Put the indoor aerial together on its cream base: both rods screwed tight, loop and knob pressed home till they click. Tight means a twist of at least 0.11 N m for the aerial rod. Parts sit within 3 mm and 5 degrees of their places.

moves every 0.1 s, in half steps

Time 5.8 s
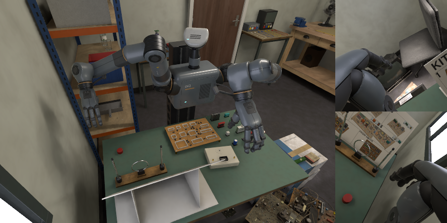C539 R414637415500600499532499405096t517487622i529606624m506607625r482607621e487563434 L565617360500600500469500595096t517513622i529394623m506393625r482393621e618597443

hold
R500496500 L500496500
R500486500e500486500 L500484500e500486500
R500472500e500470500 L499470501e500470500
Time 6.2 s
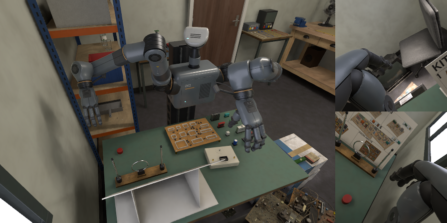C539 R414634415500600499532499405096t517487622i529606624m506607625r482607621e487562434 L565615360500600500469500595096t517513622i529394623m506393625r482393621e618596443

R500458503e500460500 L500458503e500460500
R500448503e501458501 L501450501e497454500
R500450500e501458501 L500450500e497454500
R501456499e500458500 L500456500e500458500
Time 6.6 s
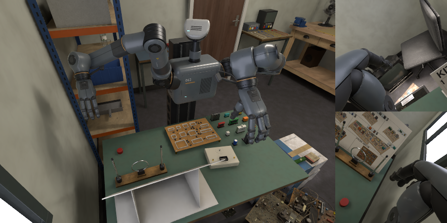C539 R414624416500600499532499405096t517487622i529606624m506607625r482607621e487553434 L565604361500600500469500595096t517513622i529394623m506393625r482393621e617586444

R500462500e500460500 L500462500e501460499
R500460500e500460500 L500462500e500460500
R500460500e500460500 L500462500e500460500
R500458500e500460500 L500458500e500460500
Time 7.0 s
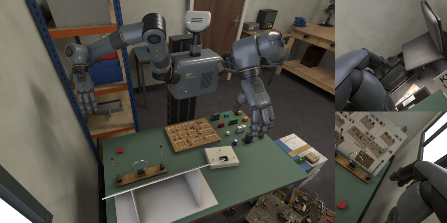C539 R414615415500600499532499405096t517487622i529606624m506607625r482607621e487544434 L564596360500600500469500595096t517513622i529394623m506393625r482393621e617577444

R500460500e500460500 L500458500e500460500
R500460500e500460500 L500460500e500460500
R500462500e500460500 L500462500e501460501
R501466501e499460499 L501466501e503464500
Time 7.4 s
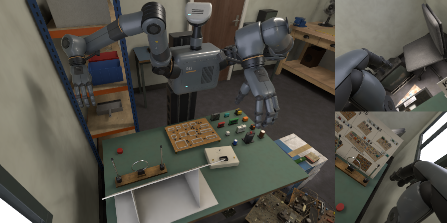C539 R414606415500600499532499405096t517487622i529606624m506607625r482607621e487536434 L564587360500600500469500595096t517513622i529394623m506393625r482393621e617568444

R501476501e496464499 L501476501e506470500
Re496480499 L500490500
hold
hold
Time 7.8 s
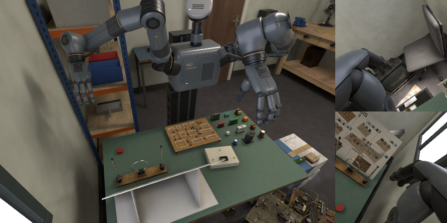C539 R414605415500600499532499405096t517487622i529606624m506607625r482607621e487531434 L565585360500600500469500595096t517513622i529394623m506393625r482393621e618564443

hold
hold
B499500500
B490500498
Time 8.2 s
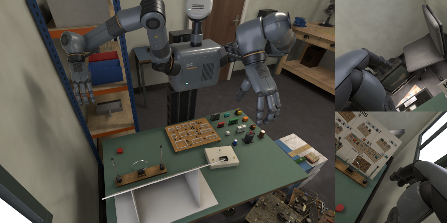C539 R414604416500600500532500405096t517487622i529606624m506607625r482607621e487531434 L564585361500600500469500595096t517513622i529394623m506393625r482393621e618564444

R499498501 B476500495
B461500491
B454501489
B456501489
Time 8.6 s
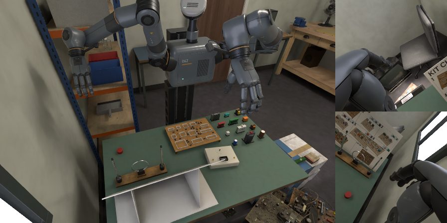C539 R408604431500600500530500405096t517487622i529606623m506607625r482607621e481531449 L557585373500600500471500596096t517513622i529394623m506393625r482393621e612564456

B464500493
B480500499
hold
hold
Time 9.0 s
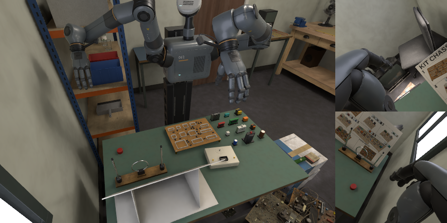C539 R404604444500600499529499404096t517487622i529606623m506607625r482607621e476531459 L552585384500600500472500596096t517513622i529394623m506393625r482393621e608564464

hold
hold
hold
R498498509
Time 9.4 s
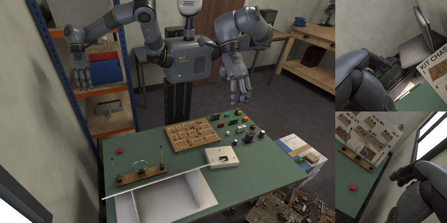C539 R404604443500600499529499404096t517487622i529606623m506607625r482607621e477531459 L552584383500600500472500596096t517513622i529394623m506393625r482393621e608564464

hold
hold
hold
Rm500492500r500498500
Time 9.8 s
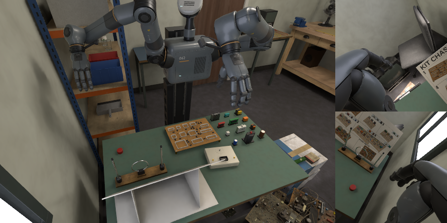C539 R404604442500600500529500404096t517487622i529606623m506607625r482607621e477531459 L552585382500600500472500596096t517513622i529394623m506393625r482393621e608564464

Rm500470495r502475501 L497496506
Ri500499500m500448475r505446485
Rm500450455r504442459
Rm500471459r502463447
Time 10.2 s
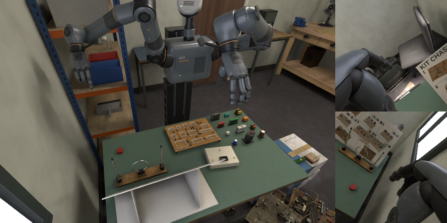C539 R404604443500600499529499404073t517487622i529605624m506548589r487545592e477531459 L552585383500600500472500596096t517513622i529394623m506393625r482393621e608564464

Rr500487467
hold
Rm500499497r500500495
Rr500501496
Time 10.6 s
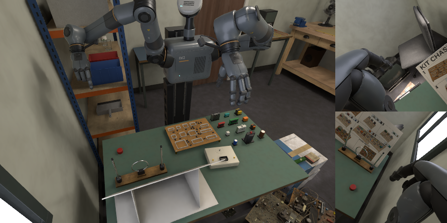C539 R404604443500600499529499404071t517487622i529605624m506544575r487540568e477531459 L552585383500600500472500596096t517513622i529394623m506393625r482393621e608564464

Rm500500499 Lt500504499i501495498m500498499
Lt500512494i501491495m500491495r499495497
Lt500519489i502483489m500483489r499487492
Lt500519487i502481486m500482487r498484489
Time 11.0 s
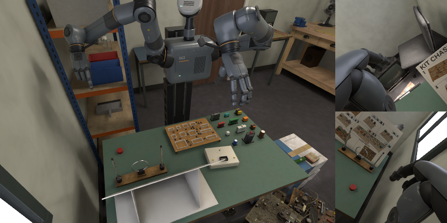C539 R404604443500600499529499404071t517487622i529605624m506544575r487540567e477531459 L552585383500600500472500596096t517528614i530381617m506380617r481384616e608564464

Lm500489491r498484488
Lt500506494i501492492m500492493
Lm500495496r499493494
hold
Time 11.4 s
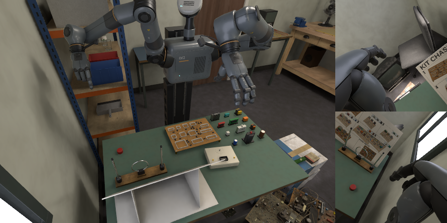C539 R404604443500600499529499404071t517487622i529605624m506544575r487540567e477531459 L552585383500600500472500596096t517536606i532370607m506370608r480370605e608564464

hold
L497502500500500503500
L490504499499502507500
L477510498499502513500
